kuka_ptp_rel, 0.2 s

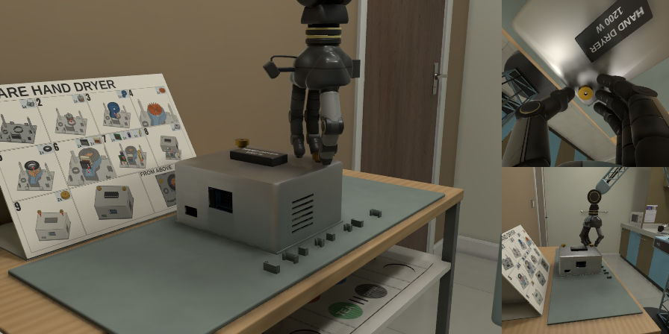R joints 9 22 2 117 -2 41 26, 617 -71 152, 1 0 -100, 85 -53 1, 36, tips 0 -31 176, 30 28 178, 0 29 178, -30 28 178. Torso joints 521. Camera 14 625 339, 73 -64 -24, -66 -75 -1

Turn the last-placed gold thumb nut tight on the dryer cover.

PTP_REL {A1 3.66, A2 0.06, A3 4.34, A4 0.08, A5 -2.44, A6 -0.02, A7 -17.77}
GRIP(36.1)
